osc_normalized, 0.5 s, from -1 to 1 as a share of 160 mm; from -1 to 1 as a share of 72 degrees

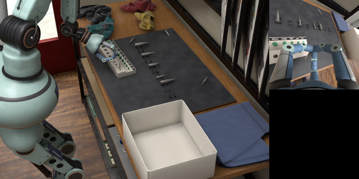R 378 70 127, 73 -45 -52, -50 -86 5, 0, tips 0 -11 132, 5 2 133, -5 3 132. Base. Camera -45 -1430 1151, 25 74 -62, 94 -34 -3

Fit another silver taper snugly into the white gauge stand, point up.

[0.005, 0.053, -0.058, -0.121, -0.242, -0.103, 0.87, 0.000, 0.000, 0.000, 0.000, 0.000, 0.000, 0.000, 0.000, 0.000, 0.000, 0.000, 0.000]
